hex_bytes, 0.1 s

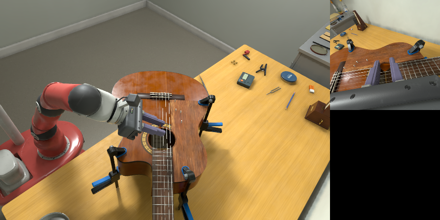R 33 533 388, 86 50 4, 5 0 -100, 24. Camera 853, 7 76 65, 100 -9 0

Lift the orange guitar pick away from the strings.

800800800800800800DDD
